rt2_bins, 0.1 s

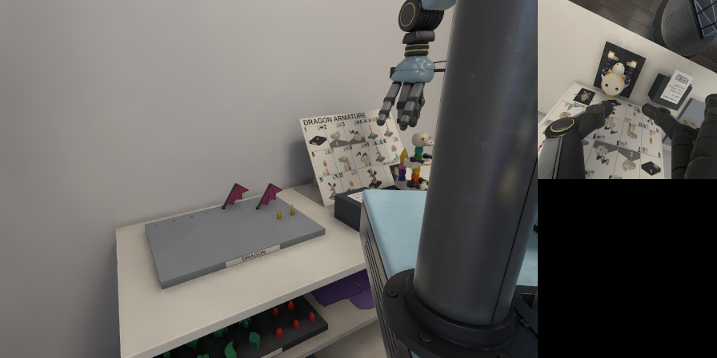R 692 42 264, -3 0 -100, -84 55 3, 48, tips 0 -37 176, 30 123 159, 0 35 178, -30 123 159. Camera -233 292 409, 93 17 -34, 17 -98 -4

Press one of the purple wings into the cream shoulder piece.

0 124 146 126 126 130 138 209 128 130 128 128 128 128 128 125 128 128 128 128
